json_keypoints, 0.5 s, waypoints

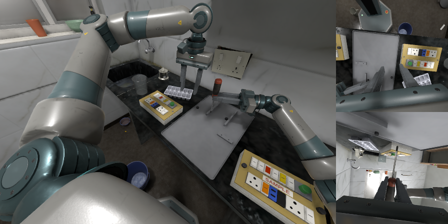R 650 97 1032, -23 97 -8, -97 -22 2, 27. L 555 210 1086, 0 0 -100, -3 100 0, 54. Base. Camera 124 45 1388, 59 39 -71, 55 -84 0
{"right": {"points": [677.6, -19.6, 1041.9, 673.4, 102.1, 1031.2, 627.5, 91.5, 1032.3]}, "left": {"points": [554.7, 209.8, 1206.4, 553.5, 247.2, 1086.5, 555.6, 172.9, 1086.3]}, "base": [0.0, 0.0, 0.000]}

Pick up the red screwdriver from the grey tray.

{"right": {"points": [673.0, -22.8, 1033.4, 661.9, 97.1, 1033.4, 642.2, 93.6, 1033.4]}, "left": {"points": [552.7, 203.9, 1210.1, 546.0, 240.7, 1090.2, 558.8, 167.5, 1090.1]}, "base": [0.3, -0.2, 0.000]}
